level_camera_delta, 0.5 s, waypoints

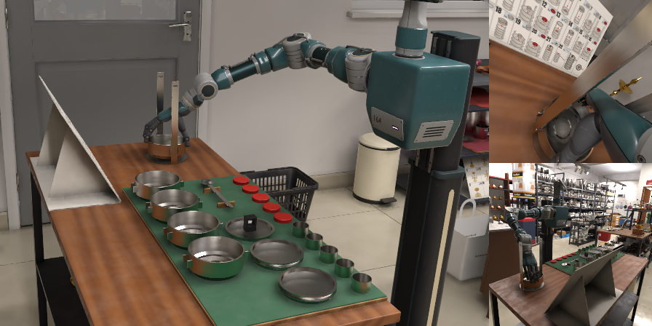R -215 681 2025, -7 100 -5, -100 -8 -4, 96, tips 15 -20 119, 21 113 120, 4 113 122, -13 110 120, -28 104 102. Base. Camera 737, 2 34 94, 100 -5 0

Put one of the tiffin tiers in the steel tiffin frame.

R500509500500500500500t495517504i498481505m501489502r502490503l500500500 B500500500
